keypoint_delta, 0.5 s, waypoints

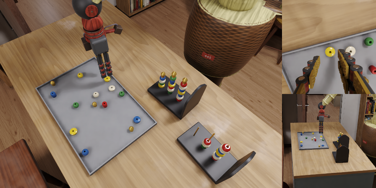R -151 588 515, 0 100 1, 45 0 -89, 39. Base. Camera 668, 0 83 55, 100 0 0

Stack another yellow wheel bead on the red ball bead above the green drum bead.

R504540499499499500499499500 B500500500
